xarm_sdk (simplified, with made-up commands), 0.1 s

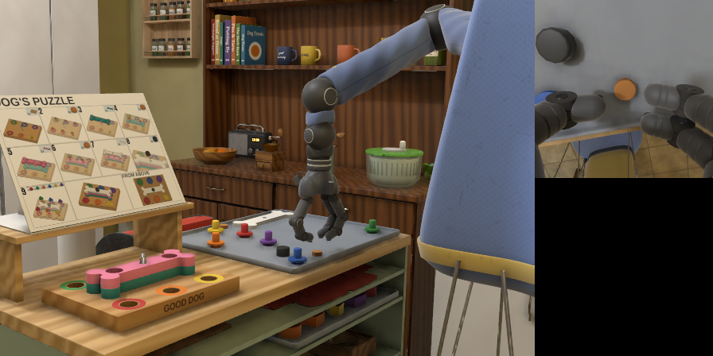R 617 -281 927, 0 0 -100, -30 -95 0, 32, tips 0 -28 159, 15 26 160, -15 27 160. Base. Camera -245 1116 1338, 58 -80 -15, -81 -59 1
arm.set_servo_cartesian([617.2, -280.5, 927.4, 179.8, -0.2, -17.3])
arm.set_gripper_position(178)
arm.move_thumb(0.0, -27.9, 159.1)
arm.move_index(15.2, 26.4, 160.2)
arm.move_middle(-15.2, 26.6, 160.2)
base.move(0.0, 0.0, 0.0)

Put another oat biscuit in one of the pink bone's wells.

arm.set_servo_cartesian([617.5, -281.5, 910.2, 179.8, -0.2, -17.4])
arm.set_gripper_position(181)
arm.move_thumb(0.0, -28.2, 159.4)
arm.move_index(15.2, 26.7, 160.3)
arm.move_middle(-15.2, 26.9, 160.3)
